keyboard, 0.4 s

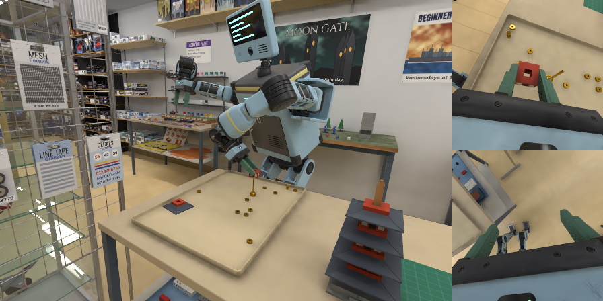R -238 72 1241, -14 98 -11, -58 1 81, 110. L 121 306 872, 68 65 -34, -45 0 -90, 35. Base. Camera 386, 1 25 97, 100 -3 0

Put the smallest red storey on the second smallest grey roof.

L> d18 r49 s85 e2 x34
